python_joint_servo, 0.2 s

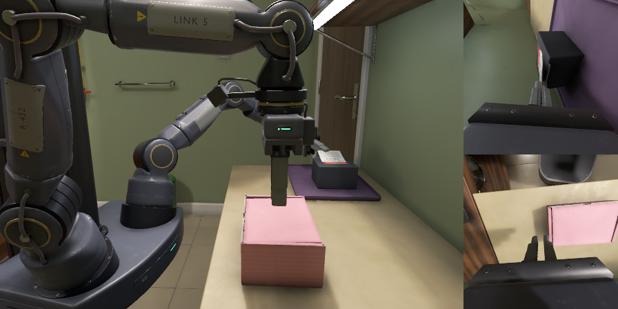R joints -21 22 -6 78 -17 85 5, 481 -175 176, 1 0 -100, -21 98 0, 11. L joints 48 44 -4 57 65 88 -34, 558 492 96, 66 -72 -23, -6 25 -97, 0. Torso joints 325. Base. Camera 532 -602 341, -27 93 -24, 96 27 -1
right.servo_j([-0.361, 0.388, -0.113, 1.363, -0.296, 1.478, 0.083])
right.gripper.move(0.011)
left.servo_j([0.836, 0.764, -0.063, 1.001, 1.139, 1.531, -0.589])
left.gripper.move(0.000)
torso.move(0.325)
base.move(0.000, 0.000, 0.000)

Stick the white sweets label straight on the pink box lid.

right.servo_j([-0.361, 0.388, -0.113, 1.364, -0.296, 1.478, 0.083])
left.servo_j([0.828, 0.728, -0.062, 0.989, 1.134, 1.541, -0.543])
